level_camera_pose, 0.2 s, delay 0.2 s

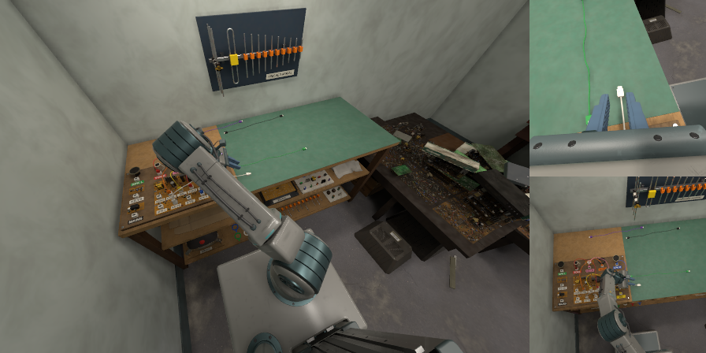R -137 654 596, 69 70 20, 26 2 -97, 23. Base. Camera 746, 0 78 62, 100 0 0
R466663399569570520526502403023 B500500500

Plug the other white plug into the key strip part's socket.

R468667399570568521527502404023
